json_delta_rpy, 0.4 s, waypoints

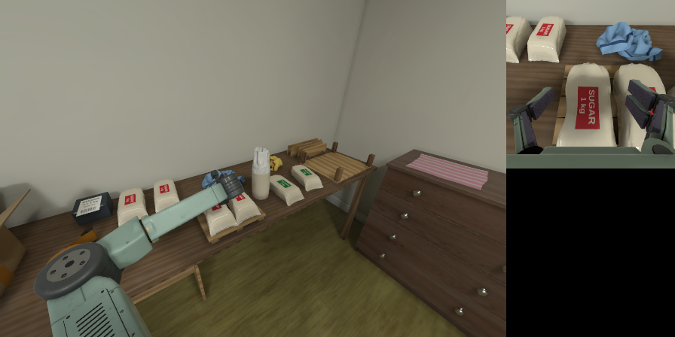R 873 -100 120, 75 15 -64, 19 -98 0, 113. Base. Camera 240 -33 594, 81 -32 -48, -37 -93 0

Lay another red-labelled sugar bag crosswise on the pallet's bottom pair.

{"arm": {"position": {"x": 50.0, "y": -14.1, "z": 18.4}, "rotation": {"roll": 0.3, "pitch": -1.8, "yaw": -6.4}, "grip": 1.00}}
